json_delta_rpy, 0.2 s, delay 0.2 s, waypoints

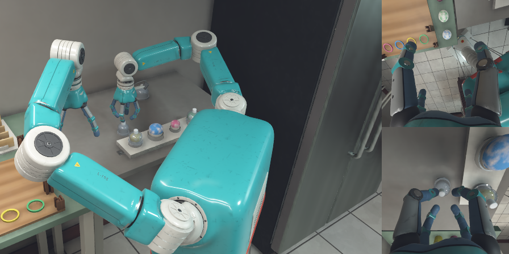R 453 -330 82, 0 1 -100, -21 98 1, 37, tips 0 -25 123, 25 0 123, 0 25 123, -26 0 123. L 412 75 301, 0 0 -100, 0 -100 0, 126, tips 0 73 123, 73 0 123, 0 -73 123, -73 0 123. Base. Camera -163 941 1023, 22 -79 -57, -94 -33 10

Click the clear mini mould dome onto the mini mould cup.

{"right": {"position": {"x": 6.4, "y": -6.2, "z": -6.0}, "rotation": {"roll": -0.3, "pitch": 0.0, "yaw": 0.0}, "thumb": {"thumb_x": 0.0, "thumb_y": 0.4, "thumb_z": 0.3}, "index": {"index_x": -0.4, "index_y": 0.0, "index_z": 0.2}, "middle": {"middle_x": 0.0, "middle_y": 0.2, "middle_z": 0.2}, "ring": {"ring_x": -0.3, "ring_y": 0.0, "ring_z": 0.0}}, "left": {"position": {"x": -0.4, "y": 1.0, "z": -0.2}}, "base": {"forward": 0.7, "left": 0.0, "turn_left": 0.0}}
